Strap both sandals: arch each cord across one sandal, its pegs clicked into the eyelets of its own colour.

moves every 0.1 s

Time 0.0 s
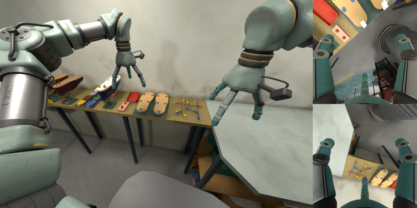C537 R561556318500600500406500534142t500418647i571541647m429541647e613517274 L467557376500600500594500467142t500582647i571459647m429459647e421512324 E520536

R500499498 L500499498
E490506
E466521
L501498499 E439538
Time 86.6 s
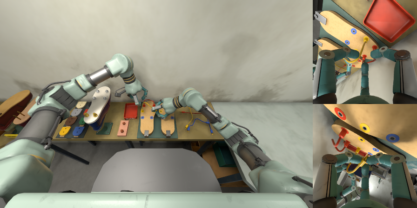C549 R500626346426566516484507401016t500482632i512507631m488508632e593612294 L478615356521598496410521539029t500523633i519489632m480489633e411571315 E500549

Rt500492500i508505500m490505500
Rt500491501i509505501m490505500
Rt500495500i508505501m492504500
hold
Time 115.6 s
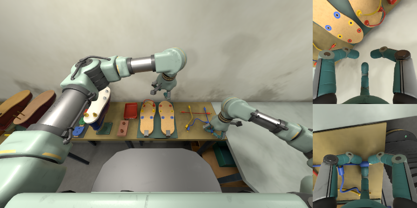C549 R585646322500600500440500420016t500484632i514508632m486508632e635583272 L512597360493592539403484519029t500522633i519488632m481489633e447550326 E500549

Rt500504498i493496496m507496496
hold
hold
Ri494498497
R501496498499500500500
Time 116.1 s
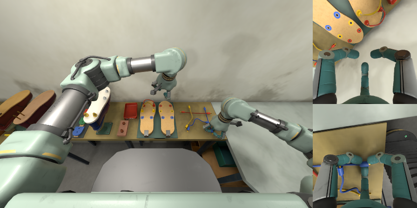C549 R585646322500600500440500420014t500485631i513507631m487507631e634583272 L512597360493592539403484519029t500522633i519488632m481489633e447550326 E500549

R505489499497500500500
R509478499494500500500t500502499i495498498m505498498
R510465499491500500500t500501499i496499499m504498498
R507455498488500500500
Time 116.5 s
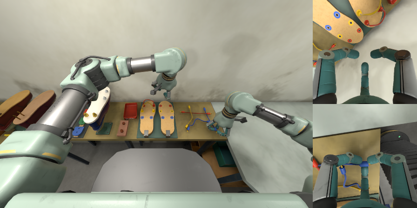C549 R588637322500600492440493421014t500485632i513507632m486507632e635579273 L512597359492592539403484519029t500522633i519488632m481489633e447550326 E500549

R503449498487500500500
R498446497489500500500
R493444497492500500500t500502499i496499498m506498497
R489446496497500500500i496500498m505498497
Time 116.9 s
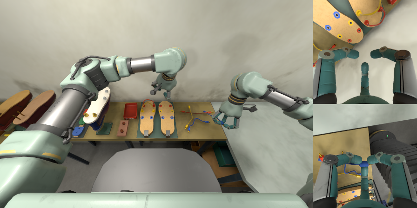C549 R588618321500598479439483422015t500484632i513507632m486507632e635567280 L512597359492592539403484519029t500522633i519488632m481489633e447550326 E500549

R486451496501500500500i496499498
R487464497503500500500i496500498
R492480498
hold
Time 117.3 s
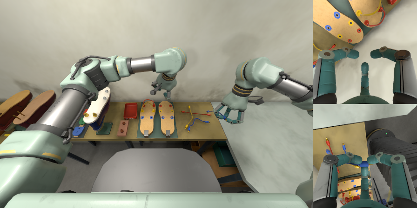C549 R584607320500598482439485422014t500484632i513507632m486507632e635559283 L512597359493592539403484519029t500522633i519488632m481489633e447550326 E500549

hold
hold
hold
hold
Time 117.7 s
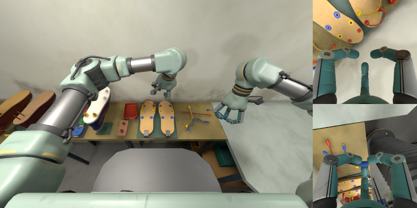C549 R584607320500598482439485422014t500485632i513507632m486507632e634559282 L512597359493592539403484519029t500522633i519488632m481489633e447550326 E500549

hold
hold
hold
R499498499
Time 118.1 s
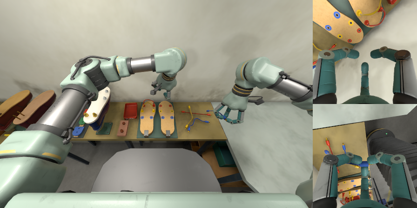C549 R584607320500598482439485422014t500485632i513507632m486507632e634559282 L512597359493592539403484519029t500522633i519488632m481489633e447550326 E500549

hold
hold
hold
R493492500504494504500 L500499498501502499500
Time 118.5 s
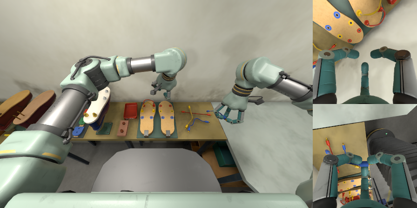C549 R584607320499598482440485422014t500485632i513507632m486507632e634559282 L512597359493592539403484519029t500522633i519488632m481489633e447550326 E500549

R487487501507489508500 L501499498502503499500
R479487503509485511500 L501500497503504499500
R473492504509484512500 L501499497503505499500
R467496506509483512500e493519508 L500500497503505499500
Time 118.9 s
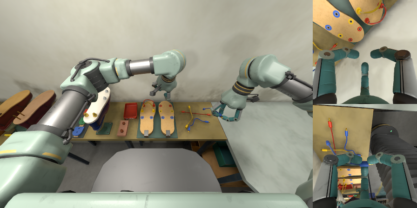C549 R576603322488599491457487410014t500485632i513507632m486507632e634561282 L513597359496591542404485524029t500522633i519488632m481489633e446552326 E500549

R464499506509483512500e489524511 L500500498503505499500
R462500507509484512500 L500500498502505499500
R462501507509484512500 L501499498502505499500
R461502507509484512500 L501500497503505499500
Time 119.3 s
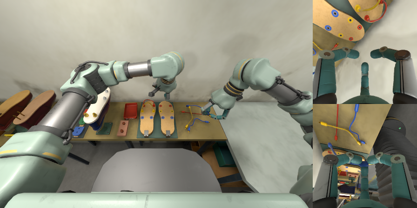C549 R562604325474597498479493403014t500485632i513507632m486507632e631569286 L514598359500589545406485529029t500522633i519488632m481489633e445554326 E500549

R460503507509483512500t500501499 L501500497503504499500
R459503508509484512500 L500500497503504499500
R459503509509484512500 L500500498502504499500
R461502508508486511500 L500500498502504499500
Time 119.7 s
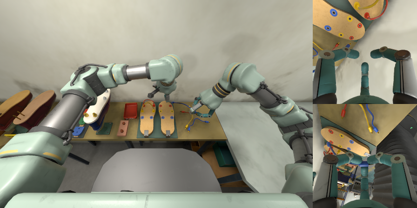C549 R547605329460592502500502400015t500484632i513507632m486507632e624579291 L514598358503588548407485534029t500522633i519488632m481489633e443557325 E500549

R465502507507489509500 L501499498502504499500
R477501504504493505500
R490500501502497502500
L499499498
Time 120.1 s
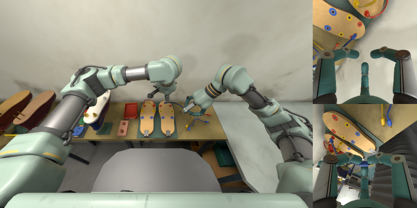C549 R540606330454589502508507401015t500484632i513507632m486507632e619585294 L515598358505587549408485536029t500522633i519488632m481489633e443558325 E500549

Ri497499498
R499498499m506498497
hold
Ri497500499
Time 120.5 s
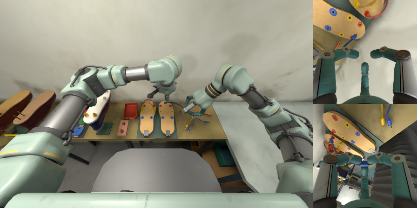C549 R540606330454589502508507401015t500484632i513507631m486507632e618585294 L515598358505587549408485536029t500522633i519488632m481489633e442558325 E500549

hold
L498499499
R499498499
hold
L499498498
hold
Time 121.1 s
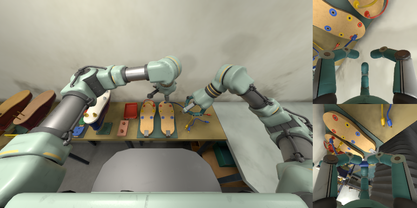C549 R540606330454589502508507401015t500484632i513507632m487507632e618585294 L514598358505587549408485536029t500522633i519488632m481489633e442558325 E500549

hold
L496515499499499500500
L494532499497498500500
L497545498496498500500e501538495
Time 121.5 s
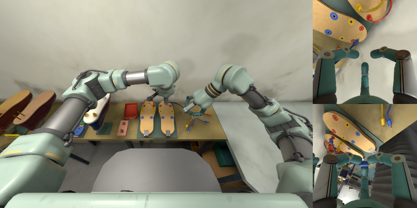C549 R540606330454589502508507401015t500484632i513507632m487507632e618585294 L513606358504588547407486535029t500522633i519488632m481489633e442562325 E500549

L504544498497498500500e508538494
L512536497498499500500
L515525496499499500500
L512512497
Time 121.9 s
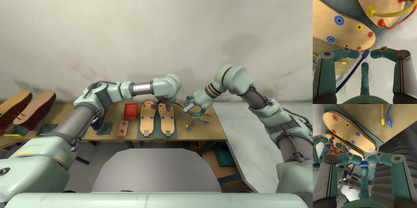C549 R540606330454589502508507401015t500484632i513507632m487507632e618585294 L518619357503589545407487534029t500522633i519488632m481489633e446573323 E500549

L505504498
Rm506498496
hold
hold
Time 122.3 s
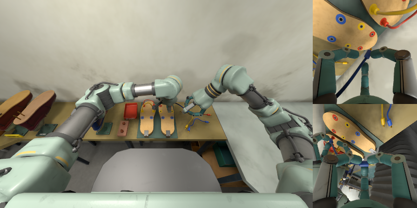C549 R540606330454589502508507401015t500484632i513507632m487507632e618585294 L518619357503589545407487534029t500522633i519488632m481489633e447574323 E500549

hold
L497501501499500500500t500495500i497502500m504502500
L495504504t500494500i496503500
Rt500502499 L495504503501497505500t500494500m504502500
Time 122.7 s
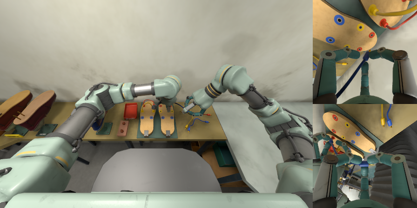C549 R540606330454589502508507401015t500484632i513507632m487507631e618585294 L517621359503590544407487534022t500518633i517490632m483490633e446575323 E500549

Ri496500498 L497502501504495511500t500496500i496503500m504503500
L500499499504495510500t500497500i496502500m504503500
Ri496499498 Lt500496500i496502500m504503500
Lt500496500i496502500m505502500
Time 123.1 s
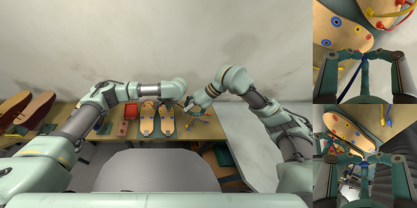C549 R540606330454589502508507401014t500484632i513507631m487507631e618585294 L517621359492588547407476528013t500514633i513493633m487493633e452572323 E500549

Lt500496500i496502500m505502500
L498498499t500500499i499500499m501500499
Lt500494495i491505493m509505493
Lt500488490i484509485m516510485
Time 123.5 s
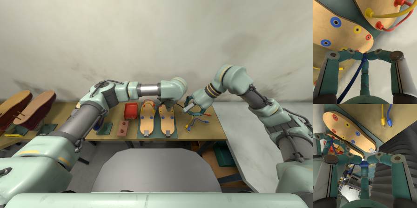C549 R540606330454589502508507401014t500484632i513507631m487507631e618585294 L517621359492588547407476528009t500512632i511494632m489494632e452572323 E500549

Lt500484487i479512481m521512480
Lt500485488i481511483m520511482
Ri496500498m506497496 Li481511484
hold
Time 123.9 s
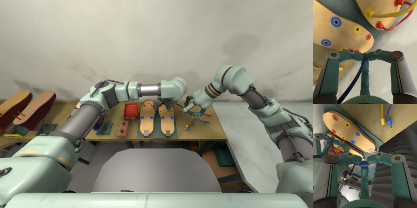C549 R540606330454589502508507401014t500484632i513507631m487507631e618585294 L517621359492588547407476528008t500511632i511494631m490495631e452572323 E500549

hold
hold
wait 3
R491499498501498502500t500503498 L490493488501505499500
R482499497501496504500i495500498m507497496e486512507 L479487477501511497500
